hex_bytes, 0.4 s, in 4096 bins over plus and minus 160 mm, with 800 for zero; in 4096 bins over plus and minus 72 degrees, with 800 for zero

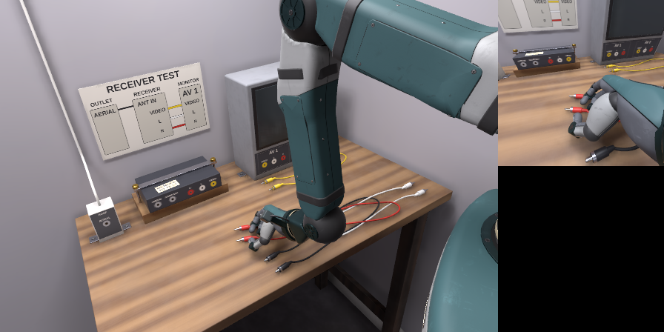R -45 554 591, -68 73 3, 4 0 100, 12, tips 17 28 107, 18 65 108, 6 43 74. Camera 568, -4 52 86, 100 8 0

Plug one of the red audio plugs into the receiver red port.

7A781D8C7800800800E12800800800800800800800800800
